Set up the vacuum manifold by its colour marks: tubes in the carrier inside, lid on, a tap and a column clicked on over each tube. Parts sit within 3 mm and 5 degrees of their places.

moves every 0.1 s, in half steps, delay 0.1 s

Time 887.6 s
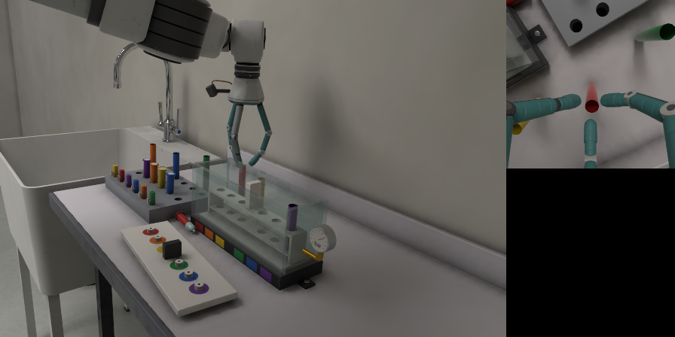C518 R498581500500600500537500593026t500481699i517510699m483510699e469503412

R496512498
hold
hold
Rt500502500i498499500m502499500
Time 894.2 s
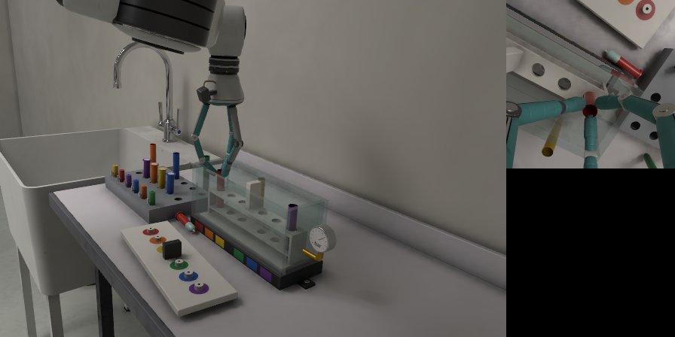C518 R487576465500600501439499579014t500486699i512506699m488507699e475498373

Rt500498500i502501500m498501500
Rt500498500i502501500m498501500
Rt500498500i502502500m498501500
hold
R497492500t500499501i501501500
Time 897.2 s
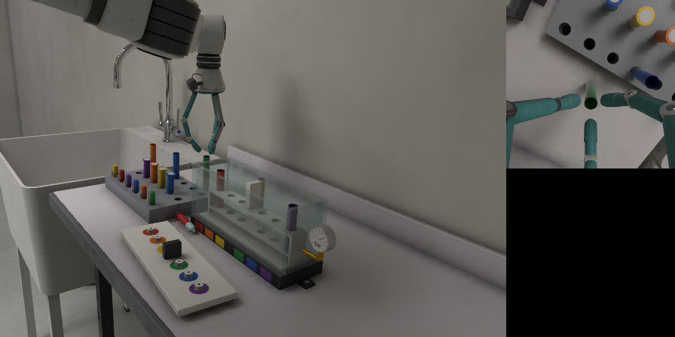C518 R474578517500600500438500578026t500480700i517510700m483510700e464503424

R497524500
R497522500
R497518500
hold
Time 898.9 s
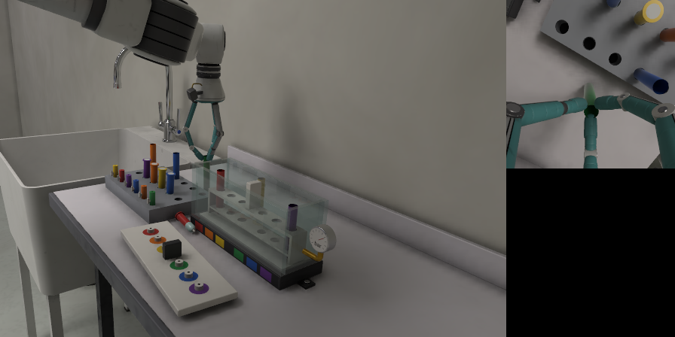C518 R474584517500600500438500578011t500489699i511505699m489506699e463505425

R504404483
R510386467
R519382446
R525386429
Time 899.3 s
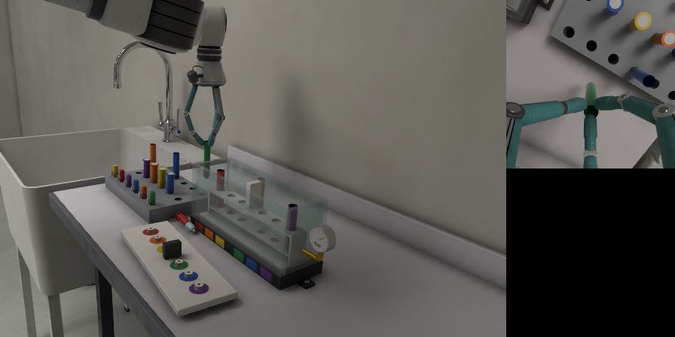C518 R475571515500600500438500578011t500489699i510506699m488506700e466499422

R533396414
R538408404
R543420395
R546428389e528466402
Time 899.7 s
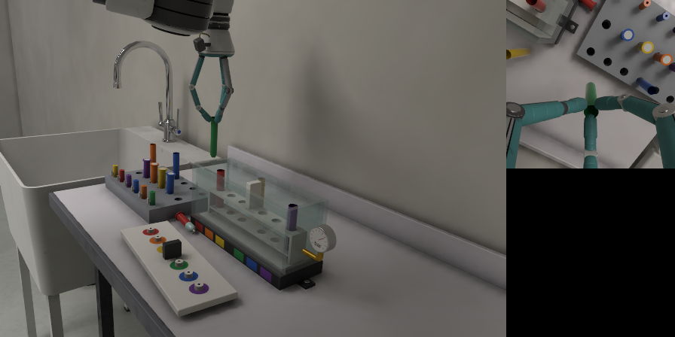C518 R481554502500600501438500578011t500489699i510506699m488506700e472493410

R546438384e524466398
R548444382
R546452381499502501500
R547458378
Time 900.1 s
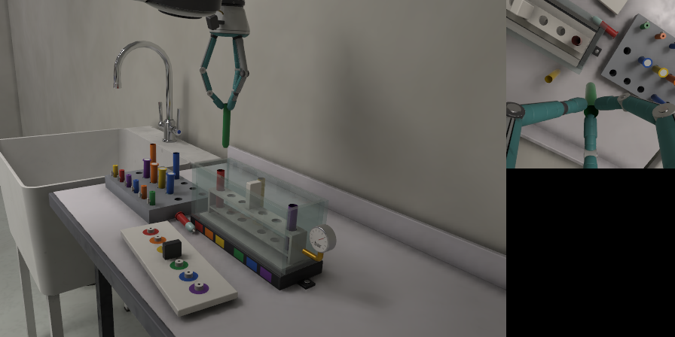C518 R489543483500600501438499578011t500489699i510506699m488506700e477487392

R550466375
R551474374
R550484373
R550494375
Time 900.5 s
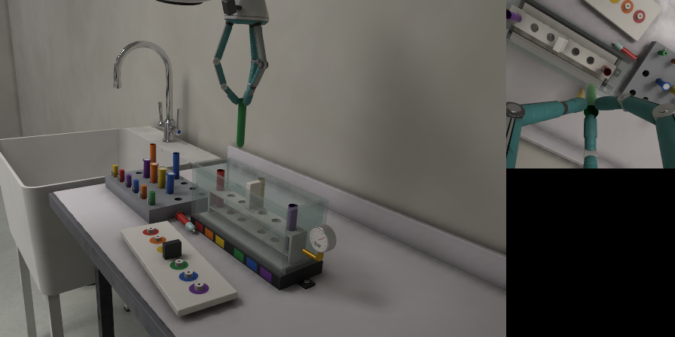C518 R498537462500600501439499579011t500489699i510506699m488506700e477484374

R546514381
R542530393i491497497m509494496
R530542422
R517544453
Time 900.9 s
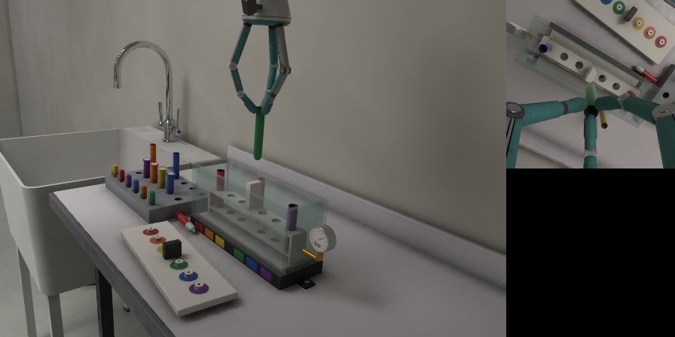C518 R506538444500600501439499579011t500489699i510506699m488506700e475483357

R505532479
hold
R496504498
hold
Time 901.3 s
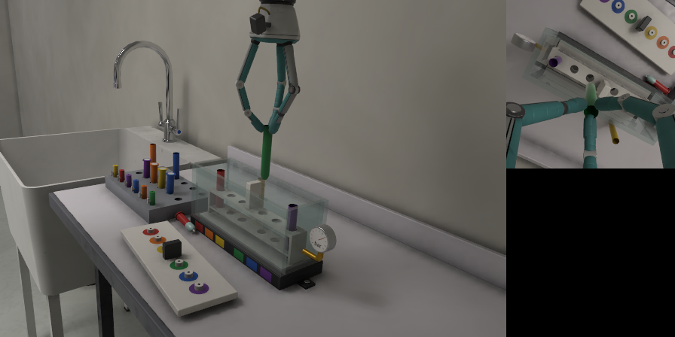C518 R509545436499600500439499579011t500489699i510507699m488506699e473484352

hold
Rt500505498i492496497m510495496
R497508500
R497528497501500499500
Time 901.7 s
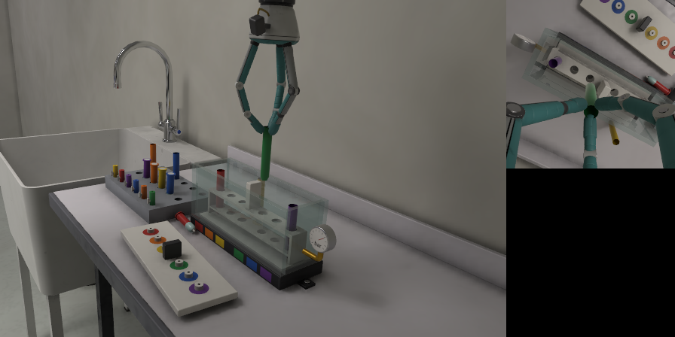C518 R509545436500600500439500579011t500489699i510507699m488506699e473484352

R497546497504500499500
R497556497
R496558498
R496558498e498508494
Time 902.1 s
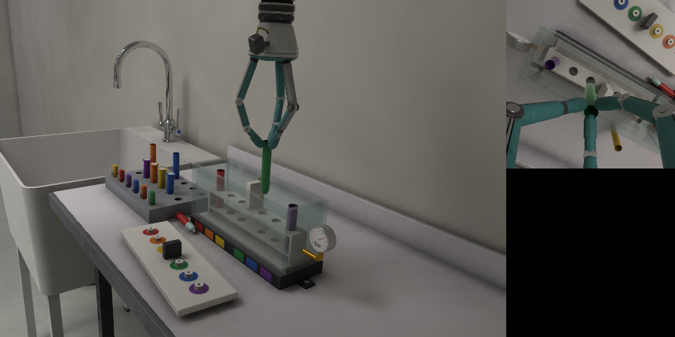C518 R509552436500600501439499579011t500489699i510506699m488506699e473485350

R497560500e499508499
R497562500e499508499
R497562500
R496562501
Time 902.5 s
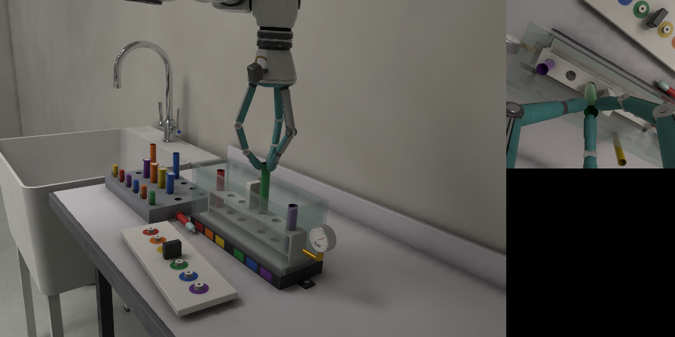C518 R509564436500600502439498579011t500489699i510506699m488506699e472487350

R496558498
R496550498
R496538498
hold
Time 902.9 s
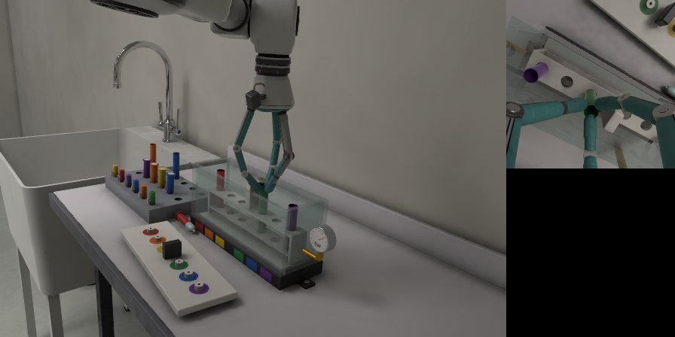C518 R509574436500600502439498579011t500489699i510506699m488506699e472489350

hold
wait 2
R497498500
R497498500501500501500
R497500500
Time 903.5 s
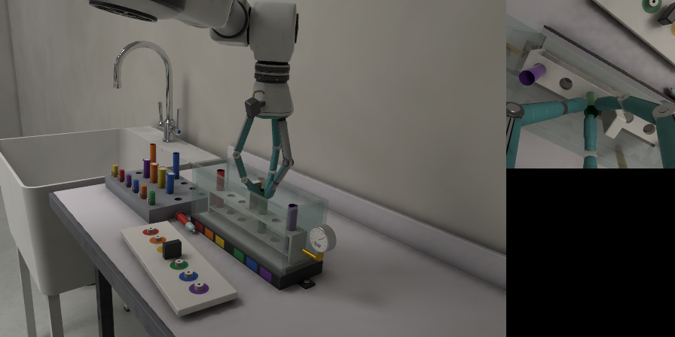C518 R509576436500600502439498579011t500489699i510506699m488506699e472490351

R497500500
R497502500
Rt500504499i494497498m508497497
Rt500501499i498499499m503499499
